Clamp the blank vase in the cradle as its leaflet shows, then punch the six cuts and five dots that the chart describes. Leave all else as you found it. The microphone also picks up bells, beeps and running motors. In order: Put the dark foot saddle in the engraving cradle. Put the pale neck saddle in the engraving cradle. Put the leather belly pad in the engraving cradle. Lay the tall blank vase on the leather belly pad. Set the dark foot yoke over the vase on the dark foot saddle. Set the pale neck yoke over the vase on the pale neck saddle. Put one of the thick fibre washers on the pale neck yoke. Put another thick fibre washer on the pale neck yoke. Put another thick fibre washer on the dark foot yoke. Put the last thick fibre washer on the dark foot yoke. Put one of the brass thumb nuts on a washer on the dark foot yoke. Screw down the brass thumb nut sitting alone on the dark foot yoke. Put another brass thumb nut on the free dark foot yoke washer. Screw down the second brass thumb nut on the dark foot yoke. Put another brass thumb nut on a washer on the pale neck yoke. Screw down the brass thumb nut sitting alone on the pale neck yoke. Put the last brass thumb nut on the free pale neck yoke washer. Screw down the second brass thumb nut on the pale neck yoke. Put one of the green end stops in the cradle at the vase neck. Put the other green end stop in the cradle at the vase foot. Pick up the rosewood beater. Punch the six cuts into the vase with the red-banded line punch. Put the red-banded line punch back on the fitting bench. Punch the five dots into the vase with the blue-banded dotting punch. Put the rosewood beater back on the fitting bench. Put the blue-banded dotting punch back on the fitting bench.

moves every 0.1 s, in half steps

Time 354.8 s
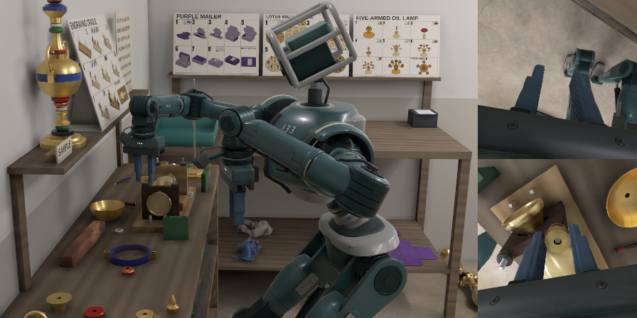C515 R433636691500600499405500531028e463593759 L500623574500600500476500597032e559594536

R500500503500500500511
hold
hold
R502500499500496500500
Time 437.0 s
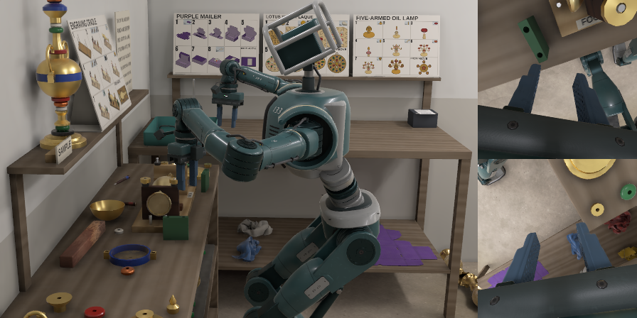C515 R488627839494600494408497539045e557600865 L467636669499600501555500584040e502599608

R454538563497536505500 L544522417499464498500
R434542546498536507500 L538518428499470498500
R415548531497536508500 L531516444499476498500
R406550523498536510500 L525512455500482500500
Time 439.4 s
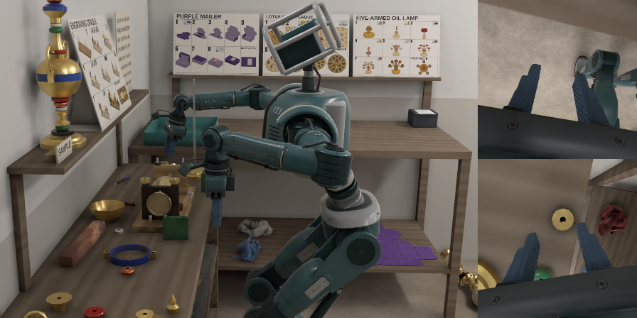C515 R431660856474596501465490593045e520603859 L487646632500600500503500600040e552599595

R482542510499500480500
R484540509501500473500
R490530503501500473500
R496522501500500476500
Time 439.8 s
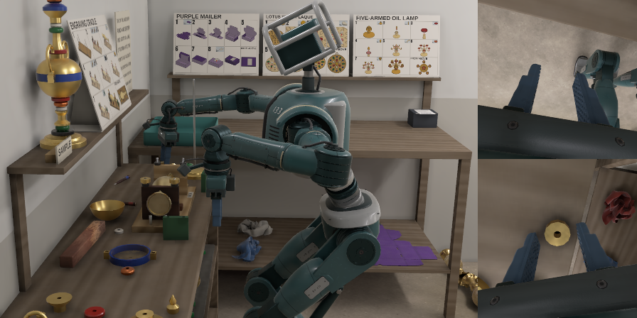C515 R427668858491600500464497593045e507605852 L487646632500600500503500600040e553599595

R500516500498500483500
R500512500499500490500
R500506500
R500502500502500499500
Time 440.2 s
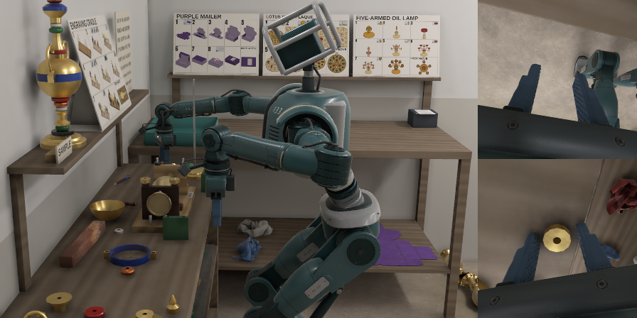C515 R427670858499600499464500593045e502606848 L487646632500600500503500600040e552599595

hold
R500502500500500500460
R500502500500500500460
R500502500500500500460
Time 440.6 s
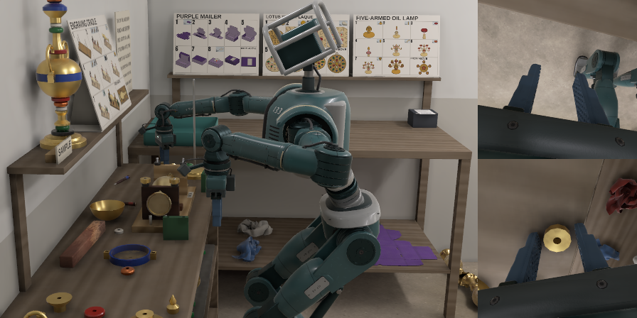C515 R428670858499600500464500593036e502606848 L487646632500600501503500600040e552599595

R500502500500500500464
hold
hold
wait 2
R498486501501500502500
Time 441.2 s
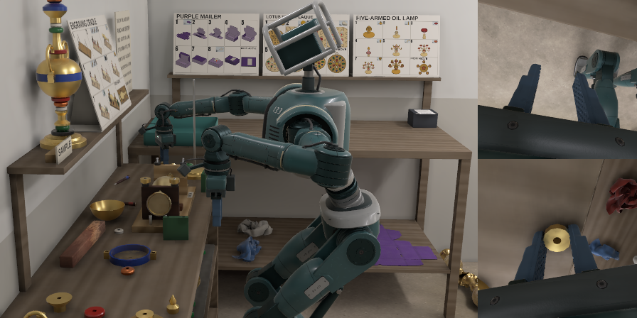C515 R428670858499600500464500593027e502606848 L487646632500600500503500600040e552599595

R498472501501500504500
R500472500500500513500
R502486499500500521500
R504496499500500521500
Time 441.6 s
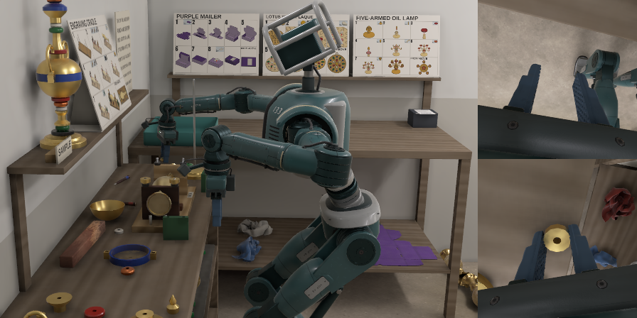C515 R428666858489599500464496593027e507604852 L487646632500600500503500600040e552599595

R508494501500500516500
R516482500500500516500
R524468498500500516500
R539448493500500516500
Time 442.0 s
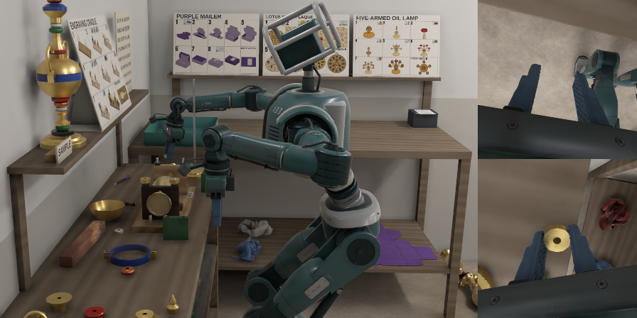C515 R432661857478597501465491593027e517603858 L487646632500600500503500600040e552599595

R553434488499500514500
R573436477
R583446465498498501500
R591452459
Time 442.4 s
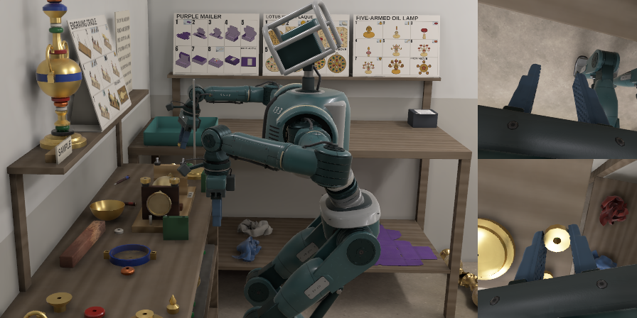C515 R447649852472596501465489593027e534601863 L487646632500600501503499600040e552599595

R591452459499498498500
R594452459500498497500
R593452457499496496500
R589456453499494496500
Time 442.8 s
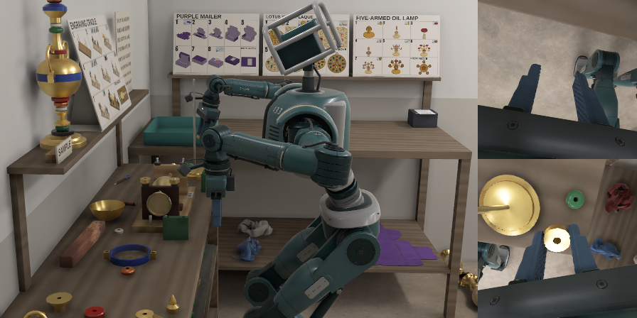C515 R466639843473596501463489592027e550600865 L487646632500600500503500600040e552599595

R586456447499494496500
R581458435500488494500
R574464426501484492500
R561470411502478490500
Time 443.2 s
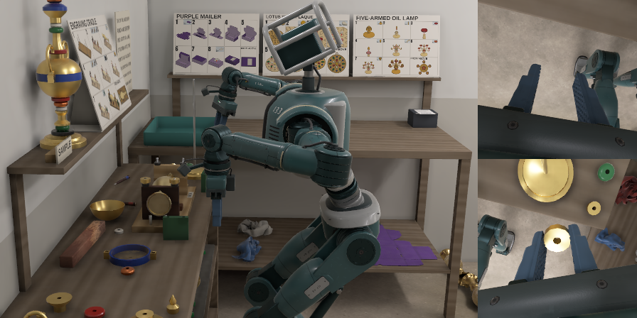C515 R482631830476597499455489589027e558600864 L487646632500600500503500600040e552599595

R546476403501472489500
R531484394502466487500
R518492395504464486500
R508496396504464486500e383476490 Le501500502
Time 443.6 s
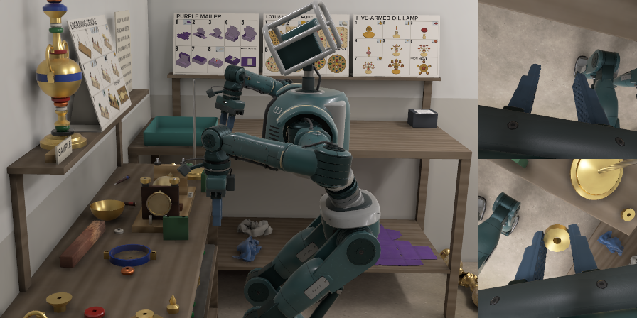C515 R488628808484599498435491575027e545598865 L487646632500600500503500600040e552599595

R502498395504464486500e375468478
R498500396504464486500
R492502396504464486500
R479502396502466487500
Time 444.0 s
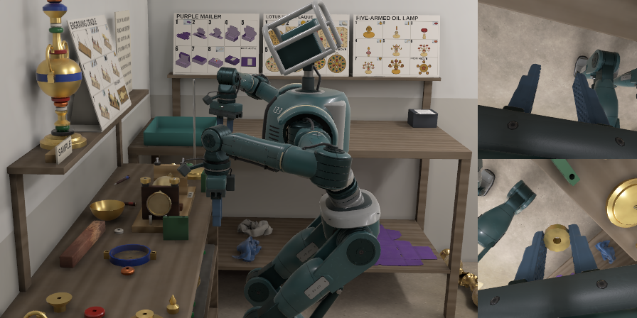C515 R487628787495600499417497556027e518592858 L487646632500600500503500600040e552600595

R464502399502472490500
R445502405502478493500
R431504417500486497500
R420506429499492498500
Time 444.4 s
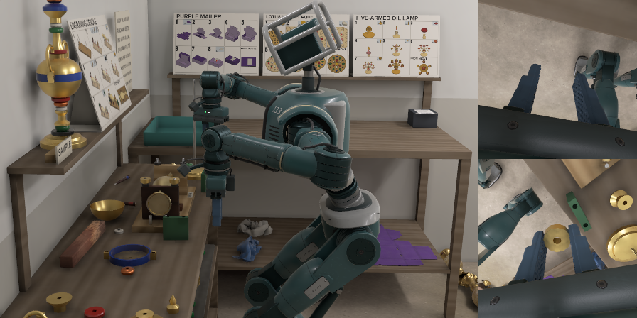C515 R476629768500600500410500544027e495589841 L487646632500600500503500600040e552600595

R415506436500494500500e443492433
R422504446
R435502458
R452502472498500501500
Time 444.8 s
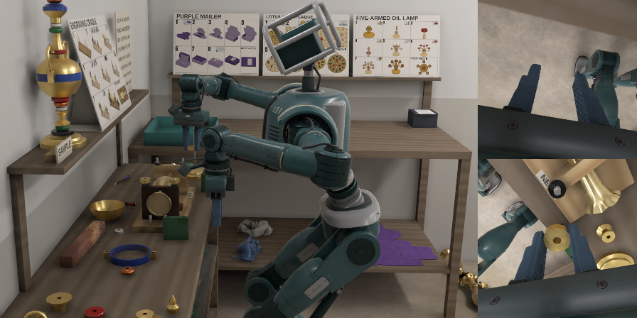C515 R461630757501600500409501542027e485588828 L487646632500600500503500600040e552599595

R470502484
R485500492
hold
hold
hold
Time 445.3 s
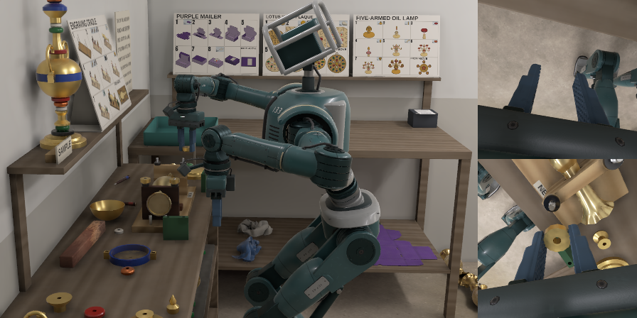C515 R458630756500600500409500542027e483588825 L487646632500600500503500600040e552599595

hold
R494500487501500502500
R488502471503500500500
R487508466
R489512475
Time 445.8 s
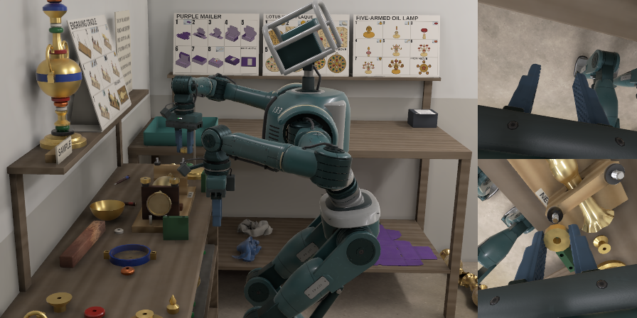C515 R456630751500600501409500542027e480588820 L487646632500600500503500600040e552599595

R495514488
R499516496
R500516500
R498514501
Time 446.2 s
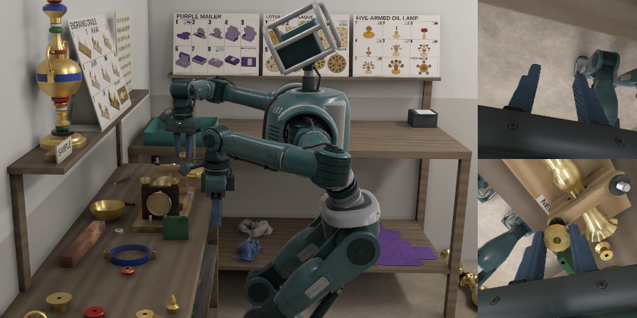C515 R456634749500600501409500542027e480590819 L487646632500600500503500600040e552599595

R500512500
R500510500
R500506500
hold
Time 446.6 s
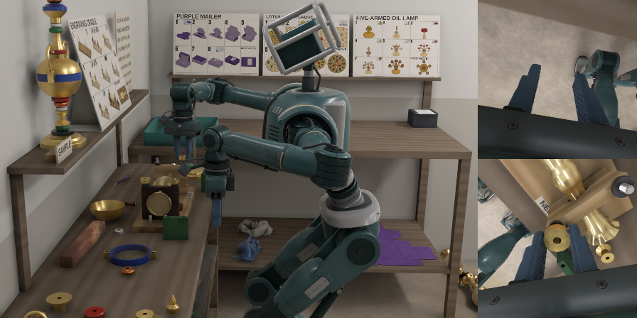C515 R456636749500600501409500542027e479591820 L487646632500600500503500600040e552599595

hold
R500500500500506500500
R500502500501538502500
R500502500501574502500
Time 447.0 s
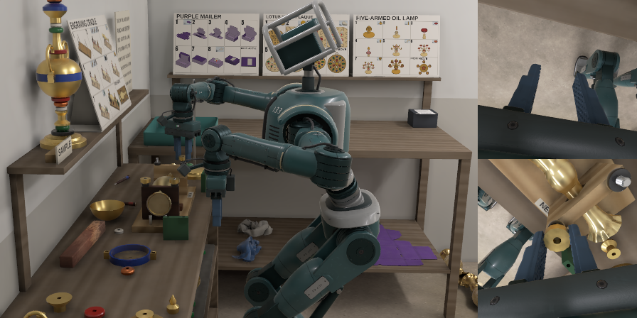C515 R456636750500600501418499557027e479591819 L487646632500600500503500600040e552599595

R502502499501594502500
R502504499498598501500
R500504500498596501500
R500504500501596502500
